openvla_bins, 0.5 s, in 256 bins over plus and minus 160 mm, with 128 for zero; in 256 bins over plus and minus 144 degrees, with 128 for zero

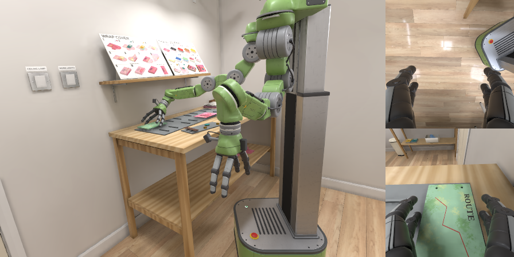R -271 -38 1363, -44 79 -43, -78 -10 62, 124, tips 18 -70 146, 18 70 147, -18 70 147, -18 -70 147. L 118 155 631, 7 96 25, 62 -24 74, 126, tips 18 74 147, 18 -74 147, -18 -74 147, -18 74 147. Base. Camera 324, -7 -96 -25

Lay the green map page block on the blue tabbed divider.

128 128 128 128 128 128 220 128 134 128 128 122 128 128 122 128 128 134 128 128 128 128 128 128 128 255 128 128 128 128 128 128 128 128 128 128 128 128 128 128 128
